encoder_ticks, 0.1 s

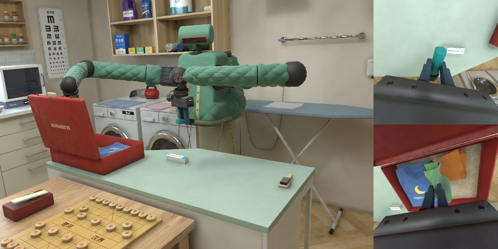R joints 105 48 -106 96 106 -77 45, 830 -254 1004, 0 16 -99, 0 -99 -16, 9. L joints 102 60 -95 121 101 -94 48, 636 281 1032, -8 1 -100, -23 -97 1, 21. Torso joints 623. Base. Camera 1809 1148 1375, -78 -57 -24, -58 81 -5
3242,2594,841,3140,3249,1167,2560,9,3206,2735,963,3426,3197,981,2589,21,623,0,0,2048

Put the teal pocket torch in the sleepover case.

3223,2607,840,3140,3240,1189,2544,6,3202,2710,966,3421,3204,985,2631,14,623,0,0,2048
